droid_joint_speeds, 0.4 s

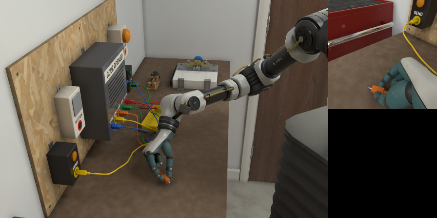R joints -9 46 111 71 -50 17, 420 -286 26, -2 60 -80, 100 4 0, 1, tips 16 35 124, 16 58 126, 7 44 64, -9 41 57, -21 41 52. Torso joints 388. Base. Camera 749 445 700, -36 -79 -49, -91 42 -2

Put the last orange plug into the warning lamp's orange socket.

[0.02, 0.47, 0.12, 0.42, 0.13, 0.77, 1.00, 0.000, -0.012, 0.004, -0.002, 0.012, 0.004, 0.000, 0.001, -0.002, -0.002, 0.004, -0.003, -0.001, 0.003, -0.003, 0.000, 0.000, 0.000, 0.000]
